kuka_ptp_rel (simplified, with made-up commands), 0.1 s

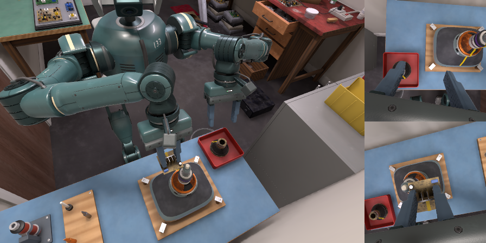R joints 113 24 -85 82 -89 98 62, 540 -100 313, 34 -2 -94, -7 -100 0, 27. L joints 102 33 -70 101 -94 101 52, 490 107 293, 37 -9 -92, -25 -97 -1, 66. Torso joints 263. Base. Camera 719 -207 763, -48 34 -81, 49 87 8

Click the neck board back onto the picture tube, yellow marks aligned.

R: PTP_REL {A1 -0.16, A2 -2.11, A3 -0.20, A4 -2.52, A5 -0.27, A6 -0.37, A7 -0.40}
R: GRIP(0.4)
L: PTP_REL {A1 1.89, A2 1.70, A3 -1.39, A4 0.84, A5 1.22, A6 -0.18, A7 0.71}
SET_torso({t1 -0.9})
